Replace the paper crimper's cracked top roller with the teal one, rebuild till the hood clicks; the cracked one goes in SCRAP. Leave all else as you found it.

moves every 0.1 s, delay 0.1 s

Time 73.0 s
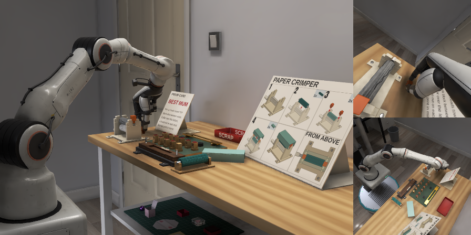C510 R463577677498600503449497586004t521548676i522582678m510564589r486561579l469560572e436499559

Rt500499500i500501500
Rt500499500i500501500
R499499498t500498500i500502500
Rt500498500i499502500
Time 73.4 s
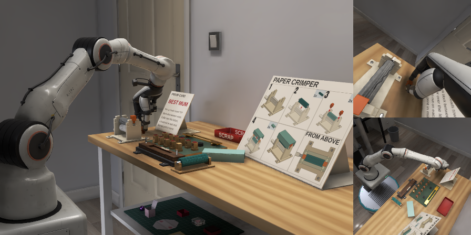C510 R463577677498600503449497586006t521546677i522583678m510564589r486561579l469560572e436499560

Rt500494500i499507500m500499502r500499502l500499502
R500497499t501490500i499512500m500501505
R500489499t500486500i499516500m499500507r500497508l501497507
R500480498t500489500i499513500m500496508r500498505l501498504
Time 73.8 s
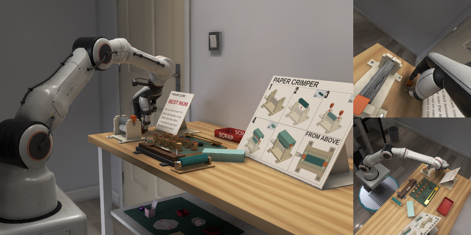C510 R462577677498600503449497586015t521540677i522590678m510564592r486560581l469559573e436499559

R499475495t500494500i500508500m499498509r500496506l501498508
R498475491r500497505
R497474482m500501505l501499506
R496471473m500500503r500500503
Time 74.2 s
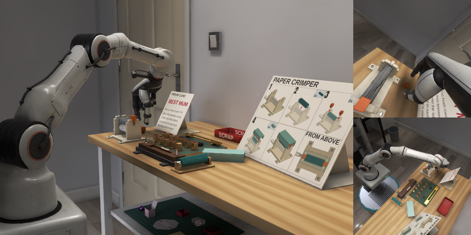C510 R462568675498600503449497586031t521530677i521604678m509562602r486556589l469556582e435496557

R494469465r500501502
R493470460m500500501r500501502
R492472457r500501502
R492475456
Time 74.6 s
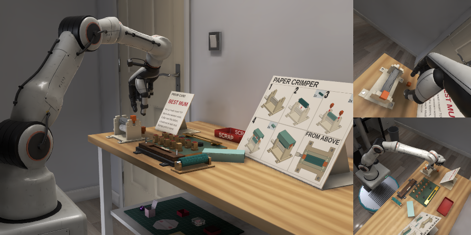C510 R460556661499600504449496586032t521530677i522604678m509562605r486556592l470555585e430483544

R493482459
R494491465
R496502476
R497509486
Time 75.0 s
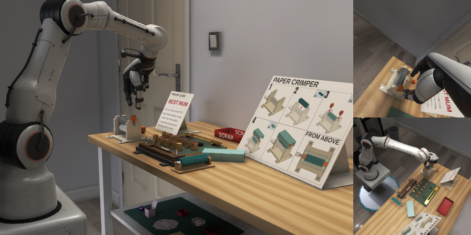C510 R457548644499600504449496586032t521530677i522604678m509562605r486557594l470555585e423473530

R498508494
hold
R500499498
R500499498
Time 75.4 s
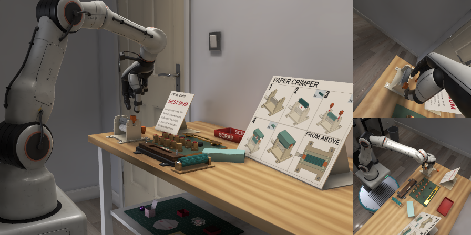C510 R456551641498600503449496586032t521530677i522604678m509562605r486557594l470555585e422472528

hold
hold
R500503499t500506500i500493500
R500507499t500511500i500487500
R499510499t500512500i500487500
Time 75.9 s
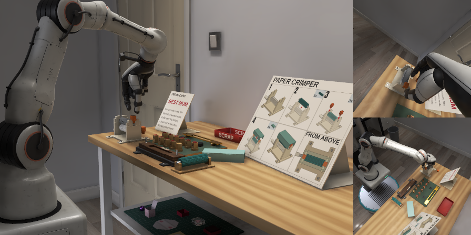C510 R456552641498600503449497586027t521533677i522601679m509562605r486557594l470555585e422472528

R499512499t500511500i500486500
R500511499t500510500i500493500
R500508499t500509500i501493500
R500505498t500501499i501494498
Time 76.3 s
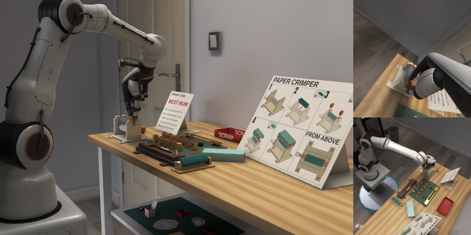C510 R456557641498600503449497586006t521547677i522586679m509562605r486557594l470555585e423473529

R500503498t501504498i502490497m500500497r500501497l500501497
Rt501508497i502487496m500499495r500500496l501500496
Rt501511497r500500496l501501496
Rm500500495r500500496l501501496
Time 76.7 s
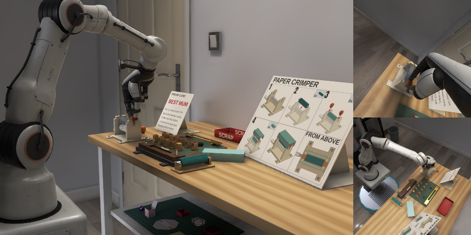C510 R456559641498600503449497586003t521547676i523581678m509561601r486557590l470556582e423473529

Ri501491497m500500495r500500496l501501496
Rr500501496
Rm500500496r499501496l500501497
Rm500500496r499501496l500501497
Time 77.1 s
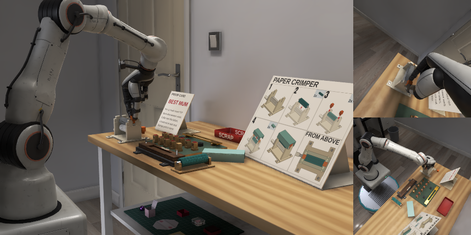C510 R456559641498600503449497586003t521548676i523582678m509561596r487557586l471557577e423473529

hold
Rt502510497m500500496r500501497l500501497
hold
Rm500501497r500502498l500501498
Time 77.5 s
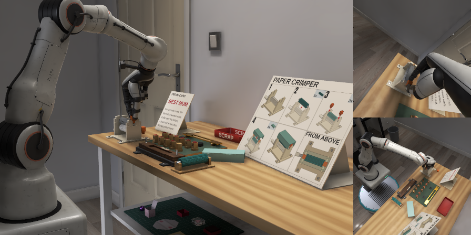C510 R456559641498600503449497586003t521548676i523582678m509562592r486558581l469559574e423473529

hold
R499497499m500502498r499502499
R499489499
R500479499
R500473499
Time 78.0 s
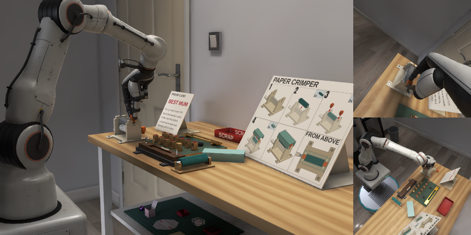C510 R456557641498600503449497586004t522548676i523582678m510564589r486560580l469559572e423473529

R501473500500499500500
R507483507
R515497515
R523512523
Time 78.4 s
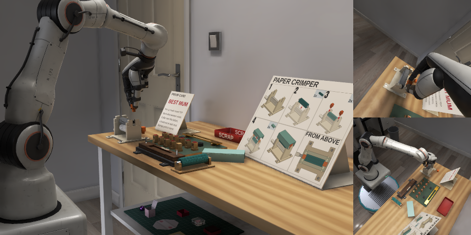C510 R457547642498600503448496586004t522548676i523582678m510564589r486560580l469559572e423473529

R527520527
R527527527
R525532525
R521537521
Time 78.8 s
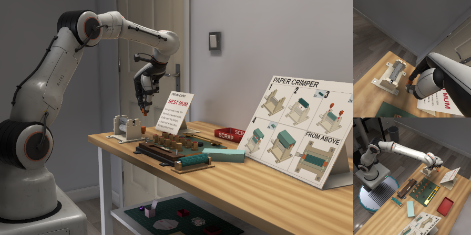C510 R468555654498600502448497585004t522548676i523582678m510564589r486560580l469559572e433483542

R515538515
R508534508
R504527503
R501519500
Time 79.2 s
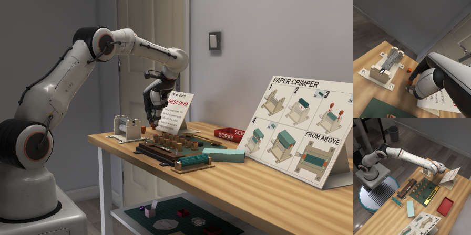C510 R475571661497600502448497585004t522548676i523582678m510564589r486560580l469559572e439492551

R500513499
R500506499
hold
hold
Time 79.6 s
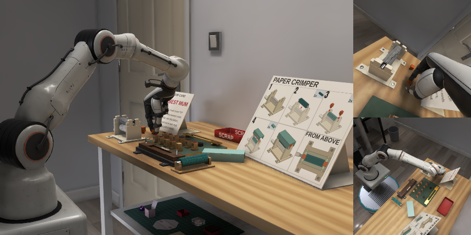C510 R476577661498600503448497586004t522548676i523582678m510564589r486560580l469559572e440493551

R499500498t501507498i501493498r500501499
Rt500502499i500498499
Rt500499500i500501500r500499500
R500500499t500499500i500501500r500499500
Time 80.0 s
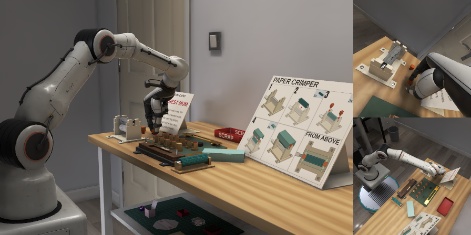C510 R475577661498600503448497586005t522547676i523582678m510564589r486560579l469559572e440493551

Rt500498500i500502500
Rt500498500i499502500
Rt500494500i499508500m500499502r500500502l500499502
R499496499t500489500i499513500m500500503r500499506
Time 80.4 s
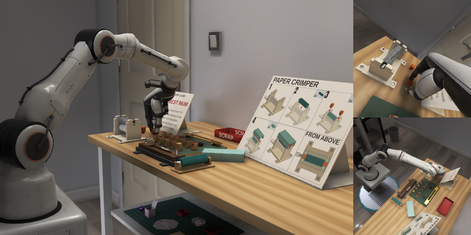C510 R476578661498600503448497586008t521545676i522584678m510564589r486559580l469559572e440493551

R499488499t500484501i499517500m499498510r500499505l501497507
R500479499500502500500t500485501i500516500m499499506r500498509l501498504
R499474498500510500500t500491500m499499510l502497505
R496474497500518500500i500505500m500500508r500499506l501498504
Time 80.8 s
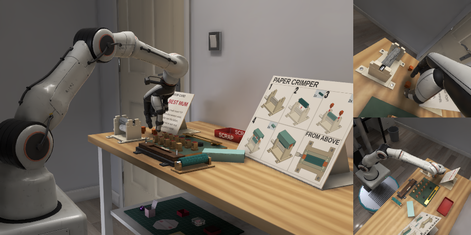C510 R476573661498600503449497586031t521529677i521602678m509562597r486558586l469556578e439492550

R492473497500524499500t500499500m500500507
R490473496500527499500r500500503l500500503
R487475495500528499500
R485478494500527499500m500500501l500501502
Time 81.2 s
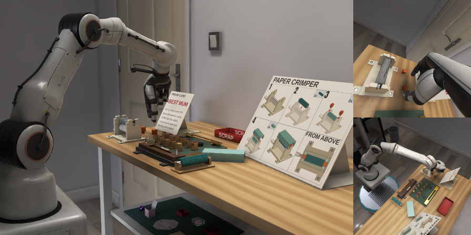C510 R473562660499600502481497598038t521526677i521607678m509562605r486557593l470554582e430481542

R483482494500525499500
R483485494500524499500
R483488493499522499500
R482490493499522500500
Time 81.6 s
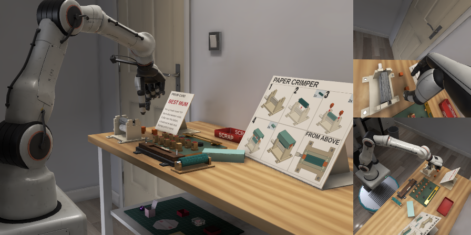C510 R466555658499600502520498598038t521526677i521607678m509562605r486557594l470555584e419473532

R482492493499522500500
R480495493499522499500
R478497492499523499500
R478501492498523500500
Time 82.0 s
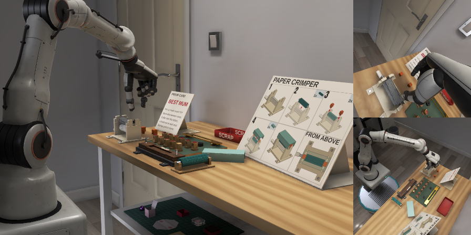C510 R458552656499600502552499586038t521526677i521607678m509562605r486557594l470555584e412470527

R479507492498524500500
R482512493498522499500
R489513496499516499500
R496511498499510500500
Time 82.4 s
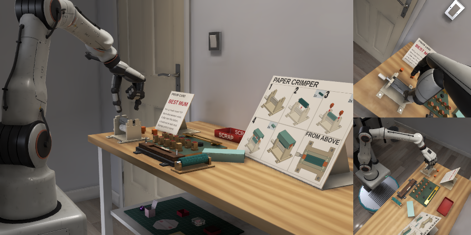C510 R450554653500600501578500562038t521526677i521607678m509562605r486557594l470555584e408470528

hold
R500501499499501500500
hold
hold
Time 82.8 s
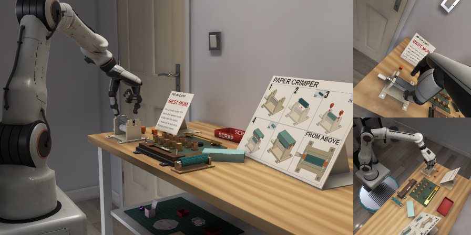C510 R449557652500600500584500554038t521526677i521607678m509562605r486557594l470555584e407471530

hold
R500499498
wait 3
R501504499t500506500i500495500
R501509499
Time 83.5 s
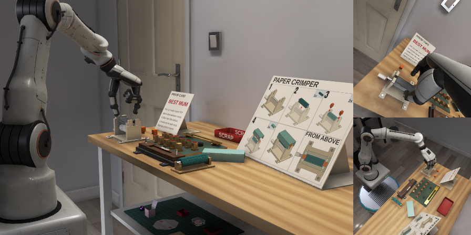C510 R449557652500600500584500554038t521526677i521607678m509562605r486557594l470555584e407471530

R501514500t500506500
R501516500t500505500i500495500
R500515499t500504500
R500510499t500504500i500495500
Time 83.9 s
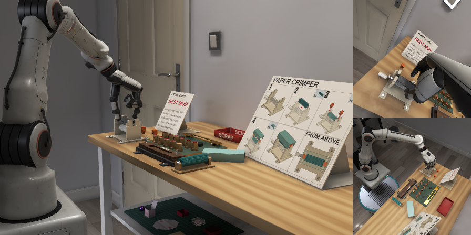C510 R449563653500600500584500554029t521532677i522602678m509562605r486557594l470555584e408471532

R500506499t500504500i499495500
R500504499t500504500i499495500
Rt500504500i500495500
Rt500505500i500494500
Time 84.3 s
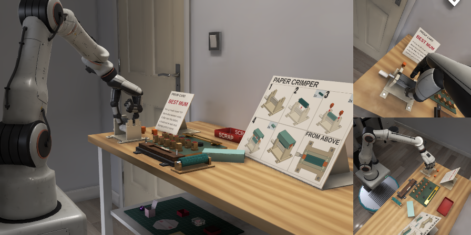C510 R449567653500600500584500554021t521537677i521597678m509562605r486557594l470555584e408472533

Rt500505500i500494500
Rt500505500i500494500
Rt500505500i501494500
Rt500500499i501494500
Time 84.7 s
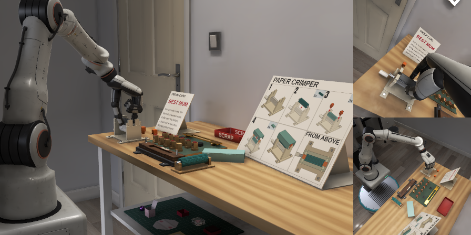C510 R449567653500600500584500554012t521542677i522590678m509562605r486557594l470555584e408472533

Rt500505498i500494498m500500499r500500499
Rt501511497i501489496m500500496r500500496l501501497
Rt501517496i502486495m500499495l501501496
Rm500500495r500500496
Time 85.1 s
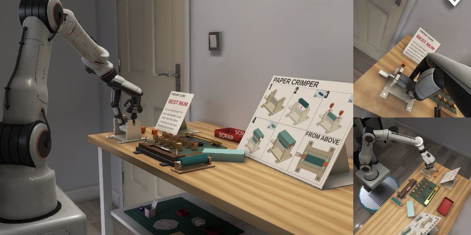C510 R449567653500600500584500554011t521543676i522587678m509562604r486557593l470556583e408472533

Rm500500495r500500496l501501496
Rm500500496r500500496
Rm500500496r500501496l501501497
Rm500500496r500501496l500501497
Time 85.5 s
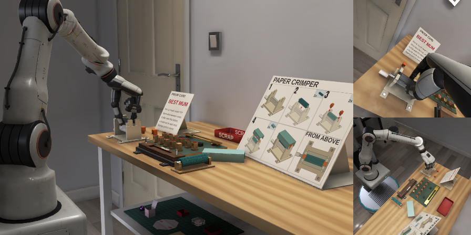C510 R449567653500600500584500554010t522544677i522587678m509562598r486557587l470557578e408472533

R500498499
Rm500500496r499501496l500501497
Rm500500496l500501497
hold
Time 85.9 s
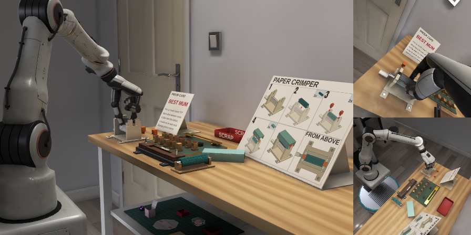C510 R449567653500600500584500554010t522544677i522587678m509562594r486558583l470558575e408472533

Rm500501497r500502498l500501498
hold
R500493499
R500483499m500501499r499502499
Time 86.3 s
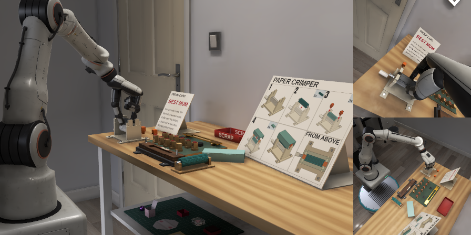C510 R449567653500600500584500554010t522544677i522587678m509563589r486559580l469560572e408472533

R500474499
R501471498500501500500
R507475498501502500500
R518483498501503501500
